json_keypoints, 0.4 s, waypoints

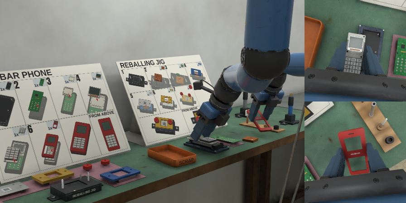R 517 -270 65, 48 -15 -87, -29 -96 0, 47. L 491 29 52, 54 7 -84, 12 -99 0, 38. Base. Camera -501 931 406, 80 -58 -18, -59 -81 0
{"right": {"points": [460.0, -252.5, 169.6, 527.0, -237.7, 65.5, 507.1, -302.1, 65.5]}, "left": {"points": [426.0, 20.8, 152.7, 494.4, 0.1, 51.9, 487.4, 58.0, 52.2]}, "base": [0.0, 0.0, 0.000]}

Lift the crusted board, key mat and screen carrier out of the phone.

{"right": {"points": [459.7, -252.1, 169.9, 525.1, -242.8, 65.9, 508.6, -296.3, 65.8]}, "left": {"points": [403.1, 59.0, 129.8, 471.0, 44.6, 29.1, 465.3, 91.5, 29.6]}, "base": [0.0, 0.1, 0.000]}
